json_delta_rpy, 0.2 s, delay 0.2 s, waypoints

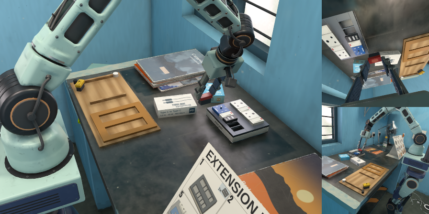R 557 160 126, -2 44 -90, -100 -4 0, 43. Base. Camera 63 -614 705, 32 75 -58, 92 -40 0

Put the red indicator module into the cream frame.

{"arm": {"position": {"x": 54.4, "y": -82.5, "z": -7.0}, "rotation": {"roll": 0.1, "pitch": -0.4, "yaw": 1.7}, "grip": 0.23}, "base": {"forward": -0.1, "left": 0.1, "turn_left": 0.0}}
